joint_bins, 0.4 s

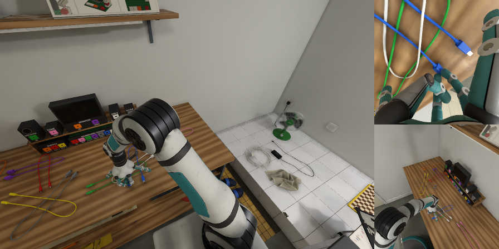R joints -32 36 103 8 46 -140, 481 292 28, -13 4 -99, -96 24 13, 24, tips 0 28 100, 112 -36 130, 12 12 147, -6 12 145, -111 -36 129. Torso joints 631. Base. Camera 18 155 783, 67 -30 -68, -41 -91 0

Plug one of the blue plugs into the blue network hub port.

126 131 124 128 130 130 34 128 128 128 128 128 128 127 131 126 128 128 128 128 128 128 128 128 128 128
